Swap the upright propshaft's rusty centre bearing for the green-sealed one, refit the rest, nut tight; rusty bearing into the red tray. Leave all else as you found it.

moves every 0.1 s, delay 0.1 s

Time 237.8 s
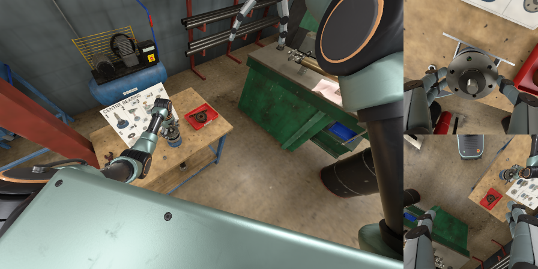C558 R537547366500600500403500523126t500425646i512574647m488574647e546515291 L446683369499600500555501584087t500555646i512451647m488451647e436619290

Lt500519498i500480499
Lt500515497i500486498m500486498
Li500491498m500492498
Lt500501500
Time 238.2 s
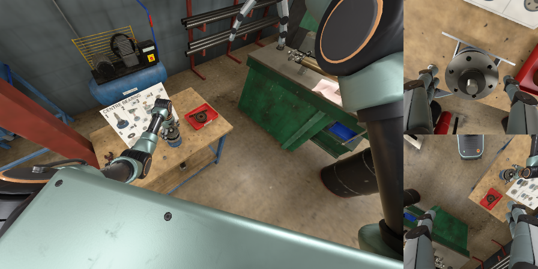C558 R537547366500600500403500523126t500425646i512574647m488574647e546515291 L446683369499600500555501584124t500572646i512432648m488431648e436619289

Lt500501500
L500497499t500491500i500508500m500507500
L500496499t500488500i500512500m500511500
L500493500i500511499m500511499
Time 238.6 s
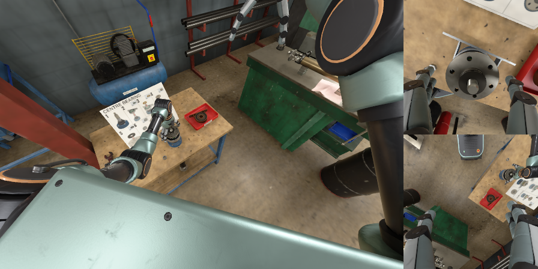C558 R537547366500600500403500523126t500425646i512574647m488574647e546515291 L446683369499600500555501584126t500573646i512428647m488428647e436619290

L500490499t500492499i500510499m500510499
L501487499t500494499i500511499m500510499
L501486498t500494500i500512500m500512500
L501483498t500494500i500513500m500512500
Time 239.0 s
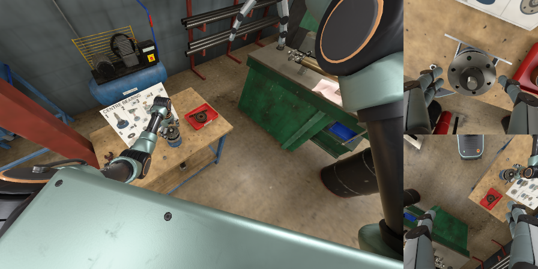C558 R537547366500600500403500523126t500425646i512574647m488574647e546515291 L446680369499600500555501584099t500559646i512443646m488443647e435619289

L500483498t500493500i500513500m500513500
L500484498t500492500i500512500m500512500
L501484499t500492500i500512500m500512500
L502485496500501500500t500492500i500512500m500512500
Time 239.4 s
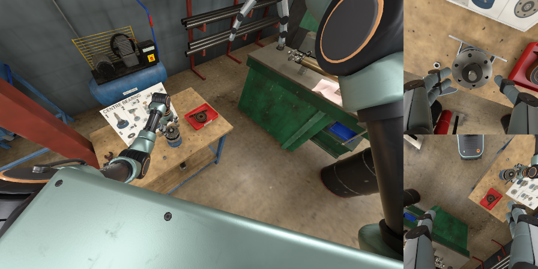C558 R537547366500600500403500523126t500425646i512574647m488574647e546515291 L446673369499600500555500584076t500551646i512458646m488458646e434619290

L503487491500504500500t500491500i500512500m500512500
L505491486499506500500t500491500i500505500m500505500
L508494480499508500500t500489500i500505500m500505500
L509498475500511500500t500488500
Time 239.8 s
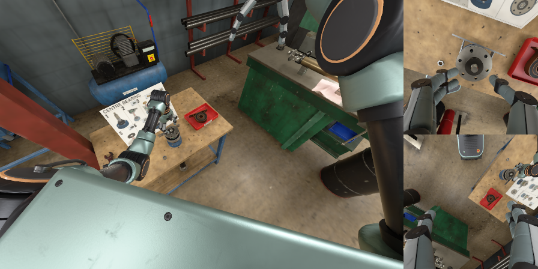C558 R537547366500600500403500523126t500425646i512574647m488574647e546515291 L447668366499600500559501581054t500541646i512471646m488470647e434620288

L508501474500512500500t500498500i500502500
L504505477500512500500t500489497i500510498m500510498
L499511480500512500500t500498500i500501500m500501500
L494517483499513500500t500488497i500507498m500507498
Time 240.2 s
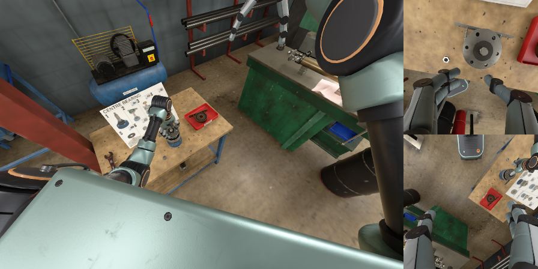C558 R537547366500600500403500523126t500425646i512574647m488574647e546515291 L450669356499600500571501570041t500532645i512474646m488474646e434625279

L491519486499512499500t500500501i500496501m500496501
L489521486500512499500i500496501
L488522486500512500500
L488522486500512500500
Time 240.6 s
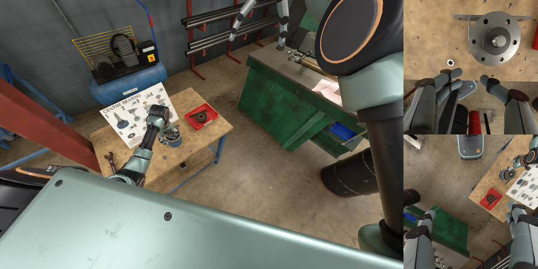C558 R537547366500600500403500523126t500425646i512574647m488574647e546515291 L446677350500600500583500555034t500527645i512476646m488475646e430627272

L488521487500512500500
L489521487501512500500
L489522487501512500500
L488522486500513500500
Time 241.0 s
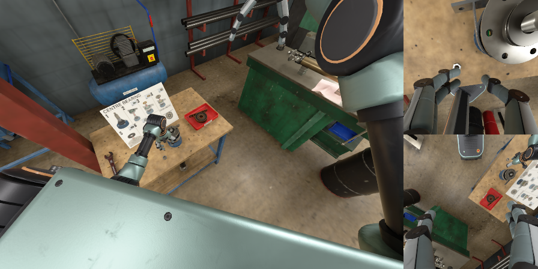C558 R537547366500600500403500523126t500425646i512574647m488574647e546515291 L441687345500600500592500539037t500528645i512473647m488474647e426628266

L489521487500512499500
L489521487500511499500
L490519488500510500500
L492515490500509500500
